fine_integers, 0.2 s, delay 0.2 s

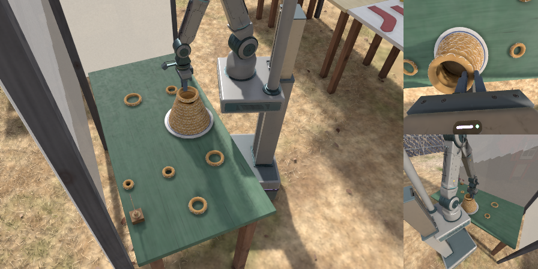R 346 97 197, -1 0 -100, 34 -94 0, 16. Base. Camera 293 1309 1207, -2 -66 -75, -100 3 0
34563,9712,19729,30937,5394,-95,1591,0,0,0

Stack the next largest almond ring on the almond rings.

34470,9712,18047,31020,5410,-81,1336,2,3,-1
